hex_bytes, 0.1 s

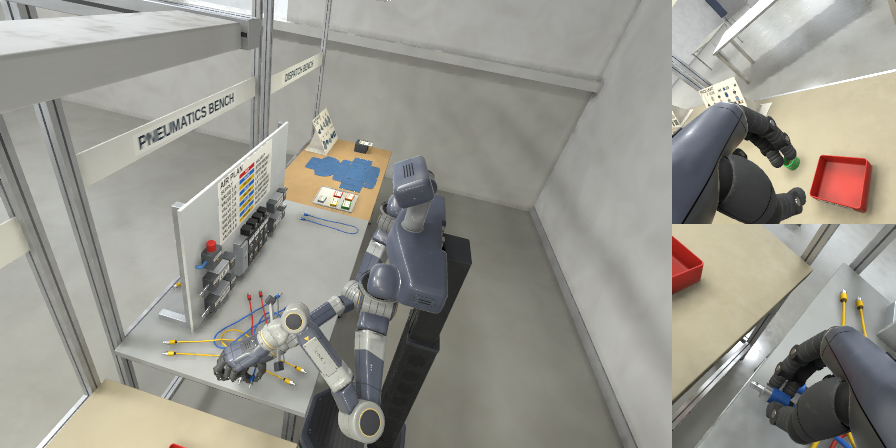R -120 1158 737, -3 99 -12, -100 -3 4, 9, tips 15 36 124, 24 60 125, 6 59 125, -9 40 63, -21 39 57. L -146 893 580, -19 98 -8, 89 21 40, 27, tips 15 -26 124, 23 -68 125, 6 -68 125, -10 -40 66, -22 -39 60. Base. Camera 2047, 8 55 83, 99 -14 0

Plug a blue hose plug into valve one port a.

7F97FF7EC800800800FFF8008008008008008008008008008008008007FD8007F1800800800800800800B6B800800800800800800800800800800800800800800800800800800
